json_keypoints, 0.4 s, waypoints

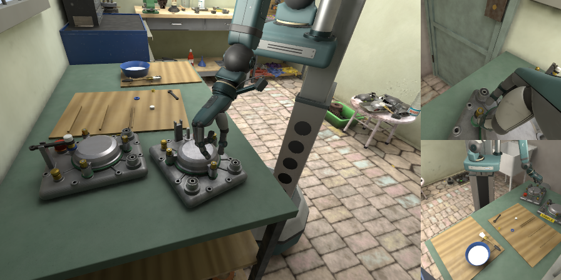R 56 566 905, -34 20 -92, 51 86 0, 10, tips 15 29 124, 16 65 125, 6 43 73. Base. Camera -133 946 1251, 38 -71 -59, -86 -50 6
{"arm": {"points": [97.0, 541.3, 1014.6, 48.0, 552.5, 904.6, 63.5, 578.6, 904.5], "thumb": [14.7, 28.6, 124.1], "index": [15.6, 64.9, 125.3], "middle": [6.3, 43.1, 73.2]}, "base": [0.0, 0.0, 0.000]}

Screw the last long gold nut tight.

{"arm": {"points": [102.2, 529.7, 1025.0, 53.3, 541.5, 914.9, 69.1, 567.3, 914.9], "thumb": [14.5, 28.7, 124.2], "index": [15.5, 64.6, 125.2], "middle": [6.2, 43.3, 73.0]}}
